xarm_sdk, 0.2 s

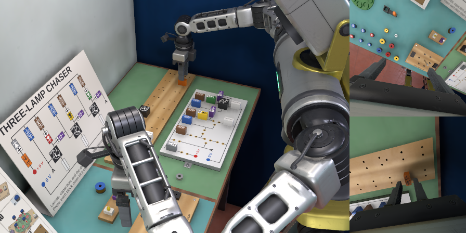R 370 -560 821, 0 0 -100, -25 -97 0, 30. L 408 206 1006, 0 0 -100, 0 -100 0, 110. Base. Camera 256 757 1704, 8 -77 -64, -99 -12 1
right.set_servo_cartesian([370.5, -559.6, 821.3, -179.9, 0.2, -14.5])
right.set_gripper_position(231)
left.set_servo_cartesian([407.9, 205.8, 1006.5, 180.0, 0.0, 0.0])
left.set_gripper_position(850)
base.move(0.0, 0.0, 0.0)

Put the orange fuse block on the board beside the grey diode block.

right.set_servo_cartesian([370.9, -559.5, 816.3, -180.1, 0.1, -14.5])
left.set_servo_cartesian([407.9, 205.8, 1006.4, 180.0, 0.1, 0.0])
